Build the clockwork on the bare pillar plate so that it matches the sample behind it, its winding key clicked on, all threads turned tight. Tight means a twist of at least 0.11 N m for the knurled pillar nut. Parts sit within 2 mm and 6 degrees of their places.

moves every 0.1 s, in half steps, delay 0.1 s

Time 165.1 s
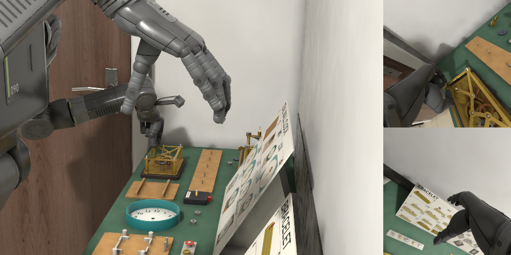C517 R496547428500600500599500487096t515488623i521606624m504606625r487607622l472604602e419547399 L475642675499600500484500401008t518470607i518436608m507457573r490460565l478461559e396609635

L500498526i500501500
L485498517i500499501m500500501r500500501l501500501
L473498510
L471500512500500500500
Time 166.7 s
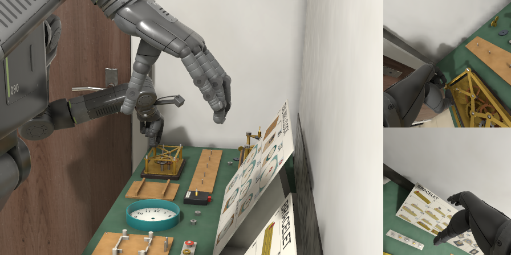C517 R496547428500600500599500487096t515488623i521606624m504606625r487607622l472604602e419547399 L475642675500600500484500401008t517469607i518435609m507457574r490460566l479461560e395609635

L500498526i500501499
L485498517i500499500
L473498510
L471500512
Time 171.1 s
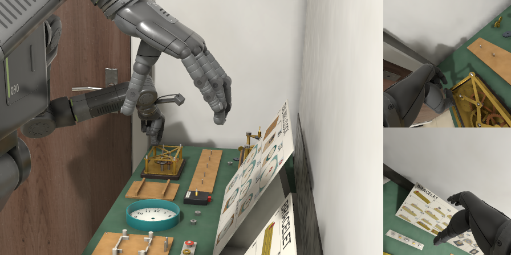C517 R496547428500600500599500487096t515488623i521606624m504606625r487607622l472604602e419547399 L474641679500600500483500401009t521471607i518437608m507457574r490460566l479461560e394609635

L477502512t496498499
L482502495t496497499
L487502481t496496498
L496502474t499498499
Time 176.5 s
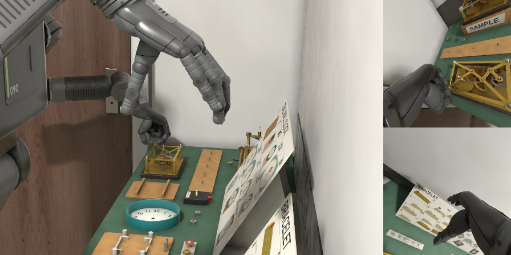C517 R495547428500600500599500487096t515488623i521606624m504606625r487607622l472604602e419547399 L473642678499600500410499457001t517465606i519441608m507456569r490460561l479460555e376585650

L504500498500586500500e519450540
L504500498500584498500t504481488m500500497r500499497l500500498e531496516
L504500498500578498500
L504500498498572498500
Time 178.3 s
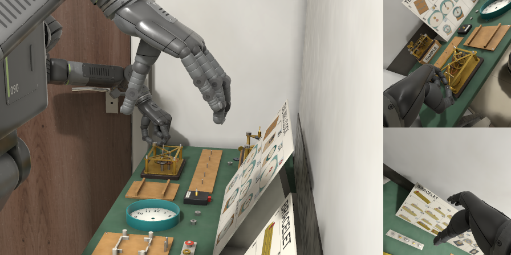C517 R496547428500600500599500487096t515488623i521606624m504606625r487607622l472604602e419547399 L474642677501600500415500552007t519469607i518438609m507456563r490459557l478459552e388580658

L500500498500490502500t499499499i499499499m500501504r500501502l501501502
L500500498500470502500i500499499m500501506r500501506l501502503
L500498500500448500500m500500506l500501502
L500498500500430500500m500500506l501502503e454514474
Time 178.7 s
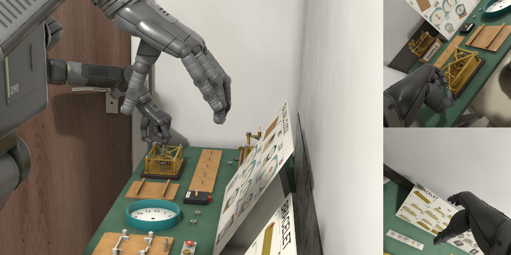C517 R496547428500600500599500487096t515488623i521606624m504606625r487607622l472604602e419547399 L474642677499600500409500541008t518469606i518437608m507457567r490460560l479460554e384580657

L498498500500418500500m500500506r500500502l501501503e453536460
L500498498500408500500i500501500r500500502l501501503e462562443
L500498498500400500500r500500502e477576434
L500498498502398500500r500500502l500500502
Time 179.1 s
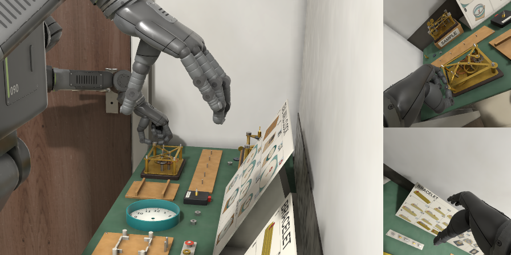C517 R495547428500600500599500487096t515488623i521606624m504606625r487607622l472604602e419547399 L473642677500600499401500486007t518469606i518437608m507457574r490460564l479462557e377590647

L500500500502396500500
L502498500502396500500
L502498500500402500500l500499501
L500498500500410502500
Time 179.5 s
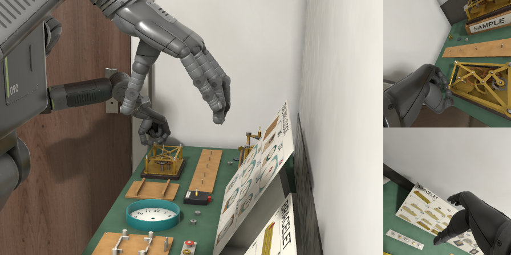C517 R496547428500600500599500487096t515488623i521606624m504606625r487607622l472604602e419547399 L473642677501600500432500426007t518469606i518437608m507457574r490460566l479462559e383605635

L500500500500420502500
L500500498500432502500
L500502498500452502500
L500502500500476502500
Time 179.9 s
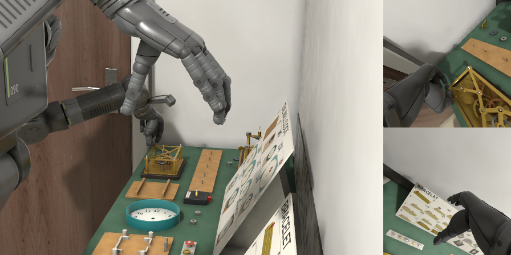C517 R496547428500600500599500487096t515488623i521606624m504606625r487607622l472604602e419547399 L473642677501600500477500403007t518469606i518437608m507457574r490460566l479461560e395613629

L500500500500492502500
L500500500
hold
Lt499497500i500503500
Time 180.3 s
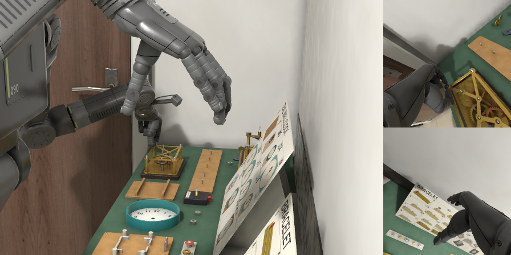C517 R496547428500600500599500487096t515488623i521606624m504606625r487607622l472604602e419547399 L473642677500600500484500401007t518469606i518437608m507457574r490460566l479461560e396614628

Lt499495500i500505500
L502502500500502502500
L500502500500510502500t500497500i500500499
L500502500500520500500t501500499i501504498
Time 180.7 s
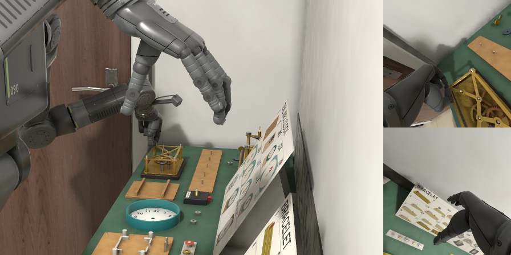C517 R496547428500600500599500487096t515488623i521606624m504606625r487607622l472604602e419547399 L473642677500600500481500402002t517465607i518439608m507457574r490460566l479461560e396613629

L500500500500528500500t501492495i502511494m500500498r500499498l500500498
L502500502500534500500t502485490i504518489m500500497r500500497
L502500500500540500500t502483489i504519488m500500497l501500497
L502500500500542500500t502482489i504520488m500500497r500500497
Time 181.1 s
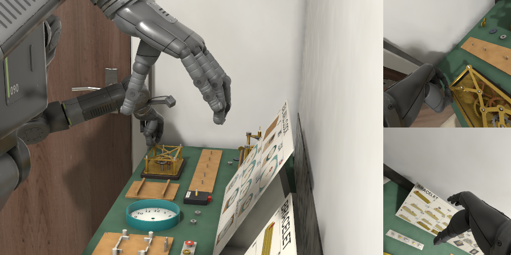C517 R496547428500600500599500487096t515488623i521606624m504606625r487607622l472604602e419547399 L473642677500600500460500408001t518465606i518440608m507457571r490460563l479461558e390610631

L502500500500546500500m500500497r500500497l501499497
L504500500500548500500m500500497e460464529
L504500498500552500500m500500497r500500497l500500498
L504502498500554500500m500500497l500500498
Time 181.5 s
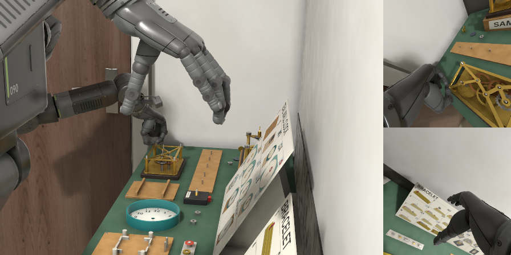C517 R495547428500600500599500488096t515488623i521606624m504606625r487607622l472604602e419547399 L473642678500600500433500425001t518465606i519441608m507456568r490460560l479460555e382604636

L504502498500554500500
L504502498500552500500t502481488m500500497r500499498l500499498
L504500498500552500500
L504500498500552500500
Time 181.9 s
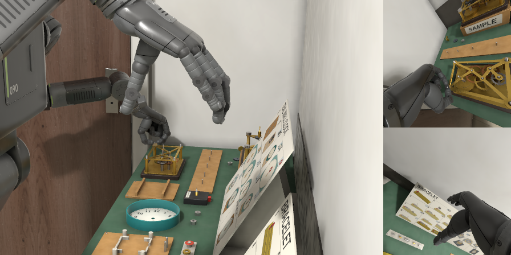C517 R495547428500600500599500487096t515488623i521606624m504606625r487607622l472604602e419547399 L473642678500600500411500454001t518465606i519441608m507456564r491459558l479459552e377595643

L504502498500548500500i504519487m500499499r499499499l500499499
L504502496500546500500
L504500496500542500500
L504500496500538500500m500499499r500499499l500500499
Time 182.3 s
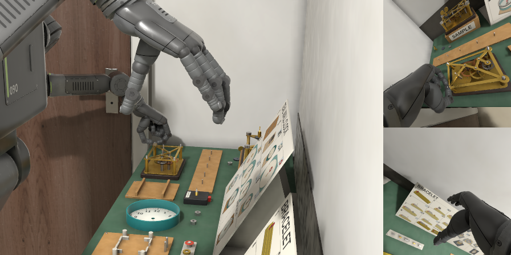C517 R495547428500600500599500487096t515488623i521606624m504606625r487607622l472604602e419547399 L473642678500600500401500483002t519465606i518441608m507456563r490459557l478458552e377587649

L504500496500534500500
L504500496500528500500
L504500496500518500500
hold
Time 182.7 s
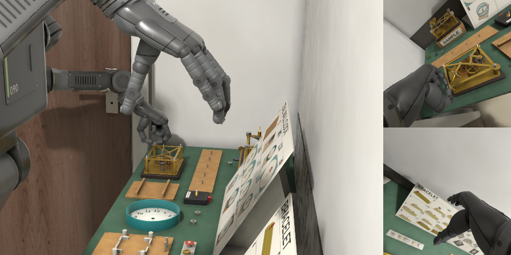C517 R496547428500600500599500487096t515488623i521606624m504606625r487607622l472604602e419547399 L473642678501600500400501501002t519465606i518441608m507455562r490458556l478459551e379585652

hold
hold
L504500496500514502500
L504500496500528502500
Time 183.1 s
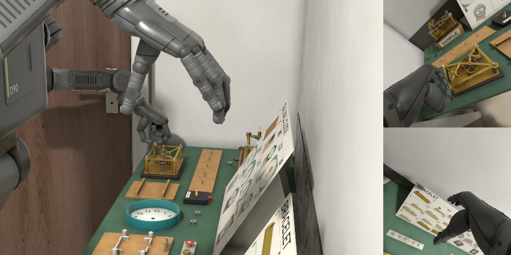C517 R495547428500600500599500488096t515488623i521606624m504606625r487607622l472604602e419547399 L473642678500600500400500505002t519465606i518441608m507455562r490458556l478459551e379584652

L504500496500524500500
L504500496500512500500
hold
hold
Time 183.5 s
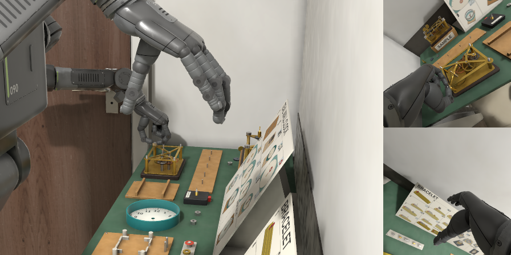C517 R496547428500600500599500487096t515488623i521606624m504606625r487607622l472604602e419547399 L474642678500600500401500515002t520465606i518441608m507455562r490458556l478459551e381584653

L504500494500516500500
L504502494500530500500
L504502494500538500500t499481488i504520486r500499500
L504500494500540502500
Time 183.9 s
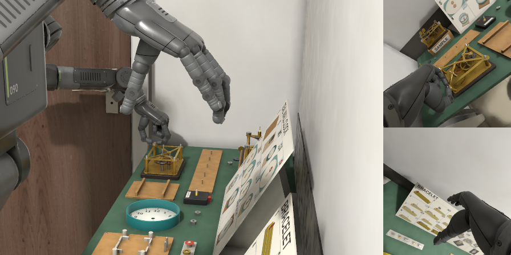C517 R495547428500600500599500487096t515488623i521606624m504606625r487607622l472604602e419547399 L474642678501600500404501530002t520465606i518441608m507455562r490458556l478459551e383583655

L504502494500540502500
L502502494500538502500
L502500494500526500500
hold
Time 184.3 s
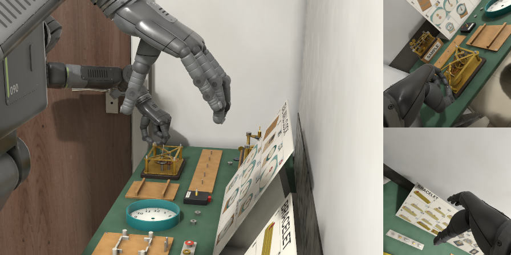C517 R496547428500600500599500487096t515488623i521606624m504606625r487607622l472604602e419547399 L474642678501600500414500551003t521466606i519441609m507455562r490457556l478459551e388582657

hold
hold
Lt498490495i502511494
L502500494500502502500t500501500i500501500
Li500499500
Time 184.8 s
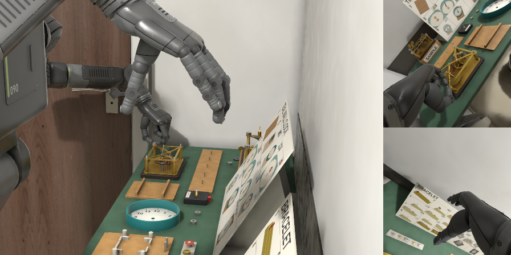C517 R495547428500600500599500487096t515488623i521606624m504606625r487607622l472604602e419547399 L474642678501600500414501551003t521466607i519441609m507455562r490457556l478459551e388582657

Lt500502500i499498500
Lt501502500i500497500
Lt501503500i500496500
Li500497500
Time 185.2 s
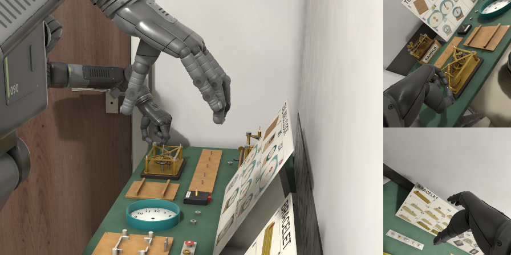C517 R496547428500600500599500487096t515488623i521606624m504606625r487607622l472604602e419547399 L474642677500600500415500552006t521469607i518439609m507455562r490457556l478459551e389583657

Lt500501500m500500501
L500498500500486500500t498499500m500501505r500502504l501502503
L500498500500464500500t497499499i499500499m500501506r500501504l501502505
L498500500500438500500m500500506r500502507l500501504e453502482
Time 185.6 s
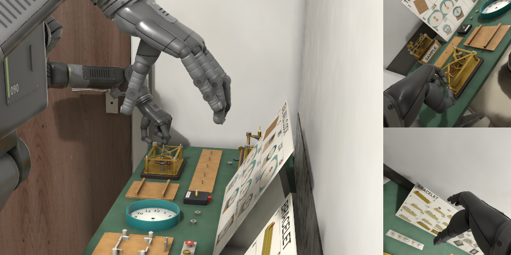C517 R496547428500600500599500487096t515488623i521606624m504606625r487607622l472604602e419547399 L474642677500600500412500547008t520470607i518437609m507455565r490458558l478460552e386583656

L498500500500418500500t498500500m499500506l500501502
L498498498500406500500m499501505r500501505l500500502e453534456
L500496498500400500500m500501504r500500502e468558443
L502496498500398500500m500500502r500500502
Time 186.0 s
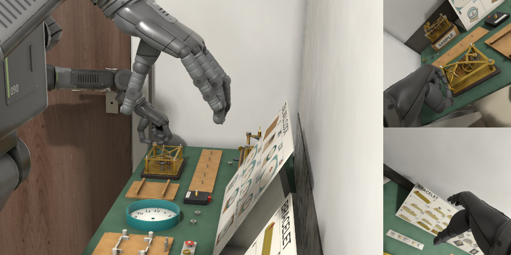C517 R496547428500600500599500488096t515488623i521606624m504606625r487607622l472604602e419547399 L473642677500600500400500494008t518469606i518437608m506456572r490460564l478461556e378589648

L502498500500400500500l500500502e509576439
L502500500502406500500m500500501
L500500500502418500500
L500500500500436502500l501500501
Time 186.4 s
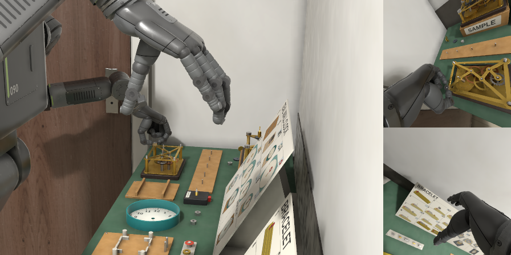C517 R496547428500600500599500487096t515488623i521606624m504606625r487607622l472604602e419547399 L473642677500600500424500435008t518470607i518437608m506457574r490460566l478461558e381603637

L500500500500464502500l501500501
hold
L500500500
hold
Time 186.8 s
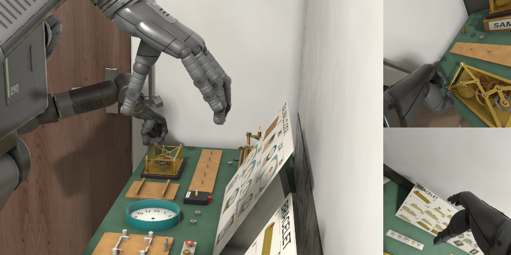C517 R496547428500600500599500487096t515488623i521606624m504606625r487607622l472604602e419547399 L473642677500600500441500419008t518470607i518437608m506457574r490460566l479461559e384606634

Lt500498500i500502500
Lt500495500i501505500
L502502500
L502502500500508500500i501505500
L502502500500518500500t500501499i500502499
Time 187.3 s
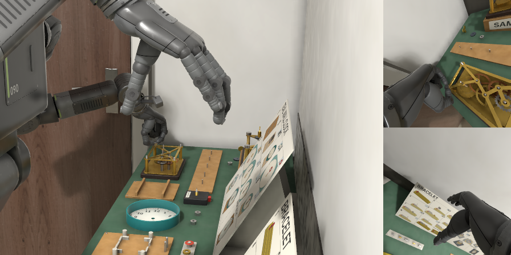C517 R496547428500600500599500487096t515488623i521606624m504606625r487607622l472604602e419547399 L473642677500600500440500420003t518466607i518440608m506457574r490460566l479461559e384606635

L500500500500530500500t501493495i502509495m500500498r500500498l500500499
L500500500500536500500t502485491i503515490m500500497r500500497l500500497
L502500500500542500500t502482489i504519487m500500497
L502500498500546500500t501484490i503518488m500500497r500500497
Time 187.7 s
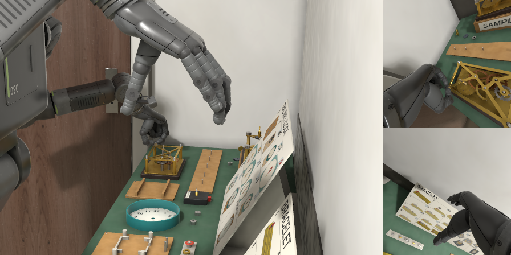C517 R496547428500600500599500488096t515488623i521606624m504606625r487607622l472604602e419547399 L473642678500600500426500433002t519465605i518440608m506457572r490460564l479461557e380601638

L502500498500550500500t500483490i504519488m500500497r500500497l501499498
L504500498500550500500t499486493i503517490m500500497l501499498
L504500498500550500500t498487493i503516490m500500497r500500497l501499498
L504500498500550500500t498485492i503518489m500500497l500500498
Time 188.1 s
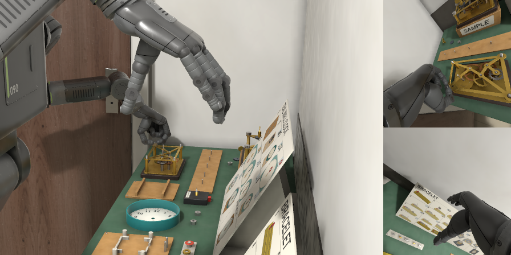C517 R495547428500600500599500488096t515488623i521606624m504606625r487607622l472604602e419547399 L473642678500600500408500461001t521465606i519441608m506457568r490460561l479460555e377592645

L504500498500548500500t498483490i503519487m500500497r500499497l500500498
L502502498500544500500t498482489i503520486m500500497l500500498
L502502498500538500500i504520486
L502502498500530500500m500499498r499499498l500499499
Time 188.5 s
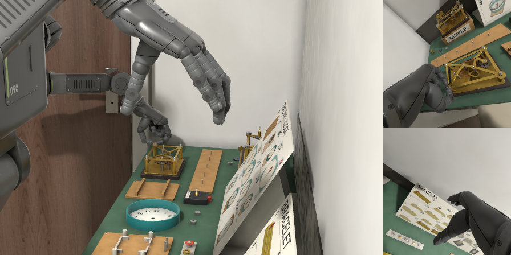C517 R496547428500600500599500487096t515488623i521606624m504606625r487607622l472604602e419547399 L474642678500600500400500491001t522465606i518441609m506457565r491459558l479460552e378586650

L502500498500520500500
hold
hold
Li505520485m500499499r500498499l500499499
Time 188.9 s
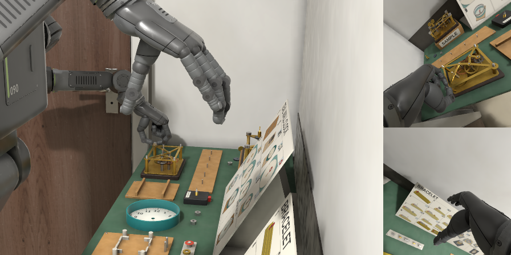C517 R496547428500600500599500487096t515488623i521606624m504606625r487607622l472604602e419547399 L474642678500600500400500502001t523465606i518441609m506456563r490458556l479459552e379585651

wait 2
L502502500500514500500
L502502498500528500500t495482489
L502500498500524500500
hold
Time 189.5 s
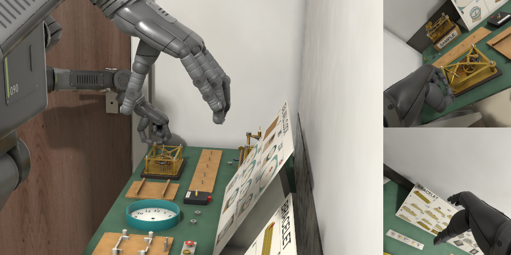C517 R496547428500600500599500487096t515488623i521606624m504606625r487607622l472604602e419547399 L474642677500600500401500513001t522465606i518442608m506455562r490457555l478458551e380584653

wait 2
Lt497491495i502511493
L502500504t501500500i500501500
L502498504t500501500i500499500
L502496504t500502500i500498500
L502484502t500503500i500497500
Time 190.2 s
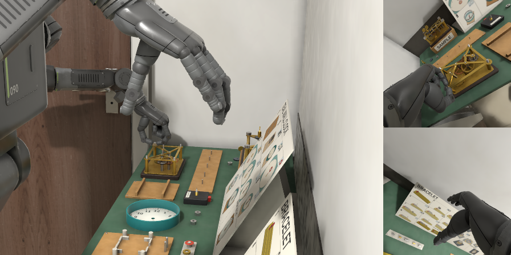C517 R496547428500600500599500487096t515488623i521606624m504606625r487607622l472604602e419547399 L474642677500600500401500515002t522465606i518441609m506455562r490457555l478458551e380584653

L506472500500498500500t500504501i500497500
L522462498498484500500t498507500i499493499m500501504r500502504l500502503
L542462497496470498500t497505500m500502507l500501503e515488513
L566474497494454496500t496503500m500501508r500502507l501502506
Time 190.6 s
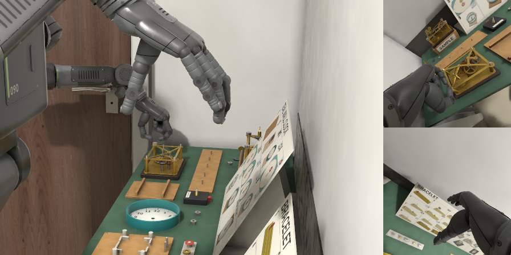C517 R496547428500600500599500487096t515488623i521606624m504606625r487607622l472604602e419547399 L476637678501600499400501509010t521471607i518436608m506455564r490458557l478459552e381583654

L583488496492442493500m500501507r500500504l500501504
L587496495491434493500m500500505r500500504l500500503
L587498495491432493500r500500502l500500502
L581498496492430493500m500500502r500500502
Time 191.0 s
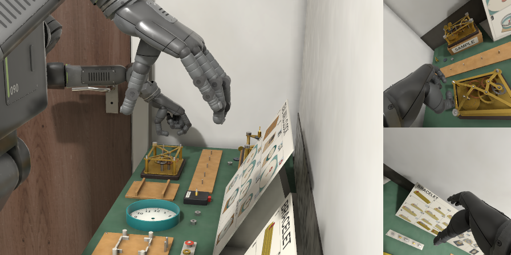C517 R496547428500600500599500487096t515488623i521606624m504606625r487607622l472604602e419547399 L491634677505600495405504470012t518472607i517433608m506457573r490459563l478460557e391586655

L579498496493430491500r500500502
L579498496493430491500l501500501
L577502496491430491500r500501501
L578506498491428493500r500501501
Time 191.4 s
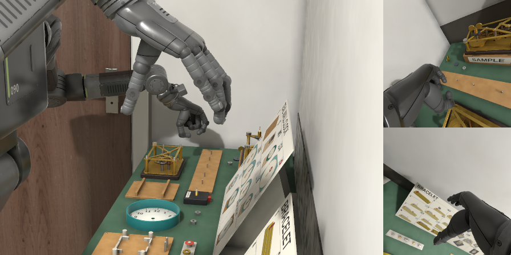C517 R496547428500600500599500487096t515488623i521606624m504606625r487607622l472604602e419547399 L507634676513599494428505430013t518473607i517433608m506457574r490459565l479460558e407596651

L579512496492430493500l500501501
L581524496492430493500
L575536496493434491500
L559548495494444494500
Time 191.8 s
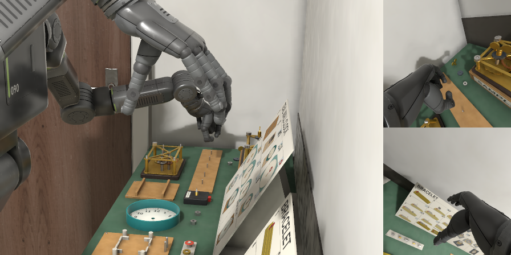C517 R496547428500600500599500487096t515488623i521606624m504606625r487607622l472604602e419547399 L522638676520598495468502405013t518473607i517433608m506457574r490460566l479461559e430604641

L537550495496458496500
L516540497498474498500
L504524500498484498500
L498512500
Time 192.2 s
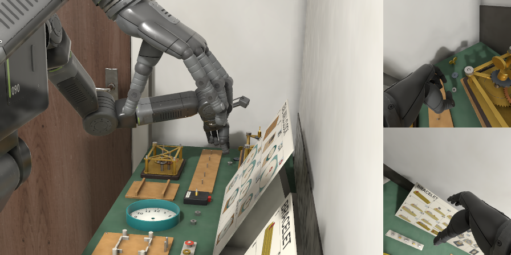C517 R496547428500600500599500487096t515488623i521606624m504606625r487607622l472604602e419547399 L530647675523597498494500400013t518473607i517433608m506457574r490460566l478461559e439606633

hold
hold
hold
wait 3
L498496502
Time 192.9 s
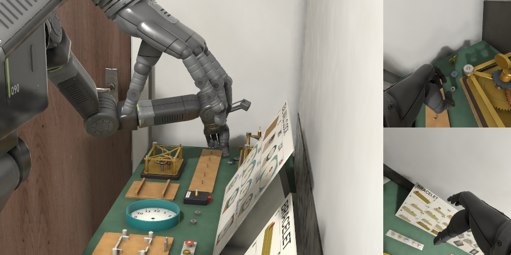C517 R496547428500600500599500487096t515488623i521606624m504606625r487607622l472604602e419547399 L529648675524597499496500400013t518473607i517433608m506457574r490460566l478461559e439606633

hold
hold
L498498500
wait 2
L506510500
L514522499
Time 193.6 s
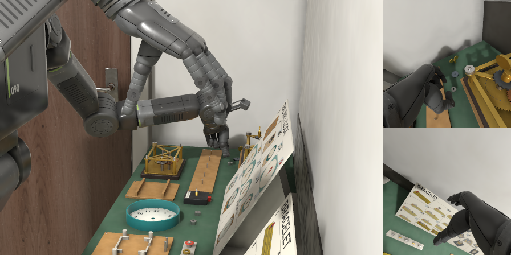C517 R496547428500600500599500487096t515488623i521606624m504606625r487607622l472604602e419547399 L529648675524597499496500400013t518473607i517433608m506457574r490460566l478461559e439606633

L514534497500500498500
L508536499
L502530498
L500520500
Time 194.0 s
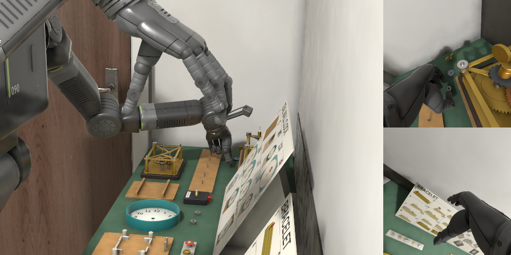C517 R496547428500600500599500487096t515488623i521606624m504606625r487607622l472604602e419547399 L531654675524597499496500400013t518473607i517433608m506457574r490460566l478461559e441606631

L498510500
hold
hold
hold
